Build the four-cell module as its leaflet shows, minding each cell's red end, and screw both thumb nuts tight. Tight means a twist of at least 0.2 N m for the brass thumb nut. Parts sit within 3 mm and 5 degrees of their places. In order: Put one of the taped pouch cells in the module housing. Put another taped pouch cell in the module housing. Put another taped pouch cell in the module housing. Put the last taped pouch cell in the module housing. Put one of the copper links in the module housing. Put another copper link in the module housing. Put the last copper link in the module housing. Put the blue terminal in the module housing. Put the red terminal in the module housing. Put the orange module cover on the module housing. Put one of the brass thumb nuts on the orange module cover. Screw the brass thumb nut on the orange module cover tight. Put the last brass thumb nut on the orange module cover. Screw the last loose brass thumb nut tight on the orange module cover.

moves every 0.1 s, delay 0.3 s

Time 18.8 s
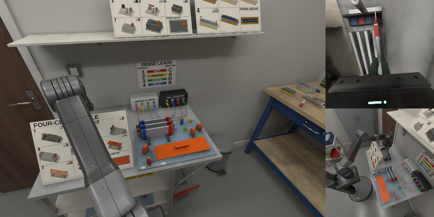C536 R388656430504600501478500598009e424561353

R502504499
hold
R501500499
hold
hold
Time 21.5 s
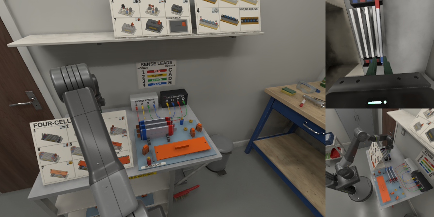C536 R408648432501600501478500598018e437551352

R555496495
R555496493500499500500
R555497492500499500503
R554498490
R553499488
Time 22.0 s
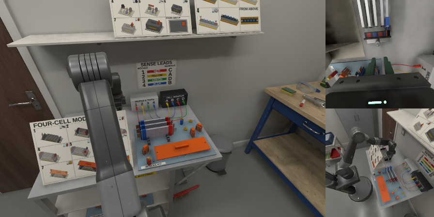C536 R439646432500600501478500598022e452543351

R553500486
R553501484
R551502483
R545503484
R534505486499500500500
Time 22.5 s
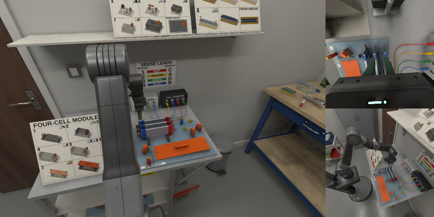C536 R468645426500600501477499597025e466537348

R522505490
R511505494
R504503496
R501501498
hold
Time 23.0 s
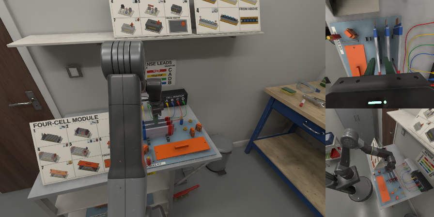C536 R490648419499600500477500597025e476534346

hold
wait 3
R498500498
hold
hold
hold
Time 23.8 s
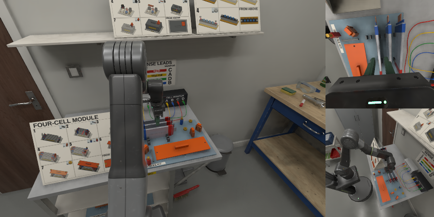C536 R491649419500600500477500597025e477534346

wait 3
R500505498
R500512498
R500518498
R500520497
R500518498
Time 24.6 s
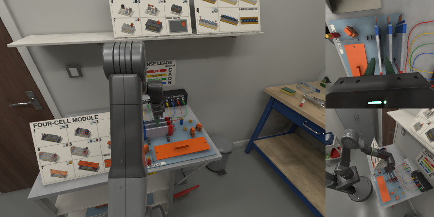C536 R491651418500600500477500597025e477535346

R500514499
R500508499
hold
hold
R499499498501499500474
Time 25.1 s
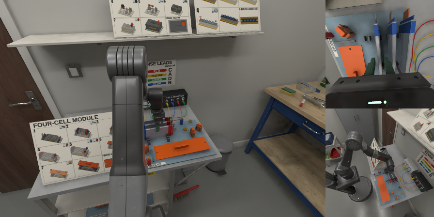C536 R491661418500600499477501597025e477539351

hold
R499499499500500500500
hold
R500499499
hold
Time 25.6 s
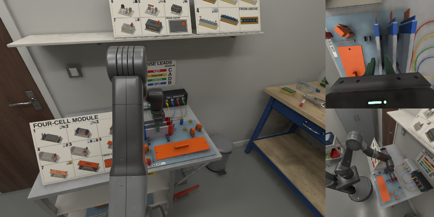C536 R491661418500600500476500597025e477539351

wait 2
R500490499
R499479499
R499469499
R498463499
R492463501
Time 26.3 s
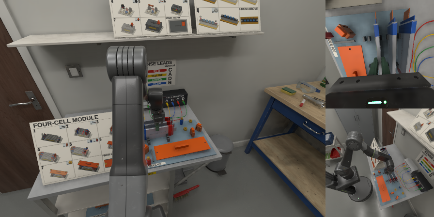C536 R491660418500600500477500597009e477538351

R483467502
R469471506
R457474509
R451478512
R449481513
